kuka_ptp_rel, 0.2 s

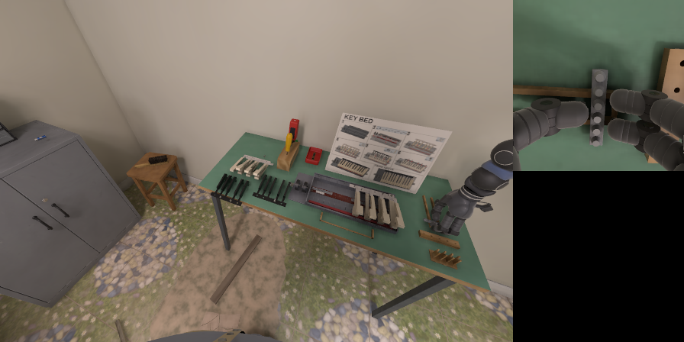R joints 105 68 -126 95 -68 3 -50, 680 -629 8, 0 0 -100, -97 23 0, 18, tips 0 -21 159, 15 20 160, -15 20 160. Torso joints 687. Base. Camera 130 1 704, 71 15 -69, 19 -98 -1

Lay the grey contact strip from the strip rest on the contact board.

PTP_REL {A1 -0.05, A2 -0.04, A3 -0.01, A4 -0.07, A5 0.05, A6 0.02, A7 -0.02}
GRIP(15.8)
SET_thumb({thumb_x 0.0, thumb_y 2.7, thumb_z 0.0})
SET_index({index_x 0.0, index_y -2.2, index_z -0.1})
SET_middle({middle_x 0.0, middle_y -2.6, middle_z -0.2})
